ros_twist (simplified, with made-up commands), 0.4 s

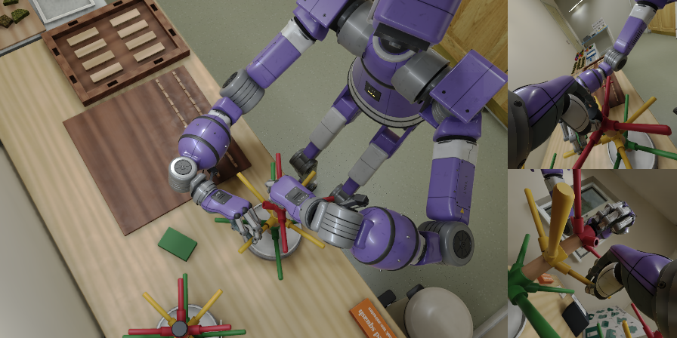R 559 67 175, 12 83 -55, -32 55 77, 6, tips 15 36 124, 23 57 125, 6 56 125, -11 43 55. L 469 66 261, -3 -17 -99, 0 99 -17, 23, tips 15 -27 124, 24 -64 125, 5 -66 125, -11 -43 56. Base. Camera 817 237 1266, -32 -25 -92, -72 69 6

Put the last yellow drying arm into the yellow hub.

right_twist: {linear: {x: -0.007, y: 0.000, z: -0.003}, angular: {x: 0.00, y: 0.00, z: 0.00}}
right_gripper: {position: 0.000}
right_thumb: {thumb_x: 0.000, thumb_y: 0.000, thumb_z: 0.000}
right_index: {index_x: 0.000, index_y: 0.000, index_z: 0.000}
right_middle: {middle_x: 0.000, middle_y: 0.000, middle_z: 0.000}
right_ring: {ring_x: 0.000, ring_y: 0.000, ring_z: 0.000}
left_twist: {linear: {x: 0.000, y: 0.000, z: 0.000}, angular: {x: 0.00, y: 0.00, z: 0.00}}
left_gripper: {position: 0.008}
left_thumb: {thumb_x: 0.000, thumb_y: 0.000, thumb_z: 0.000}
left_index: {index_x: 0.000, index_y: 0.000, index_z: 0.000}
left_middle: {middle_x: 0.000, middle_y: 0.000, middle_z: 0.000}
left_ring: {ring_x: 0.000, ring_y: 0.000, ring_z: 0.000}
cmd_vel: {linear: {x: 0.000, y: 0.000}, angular: {z: 0.000}}
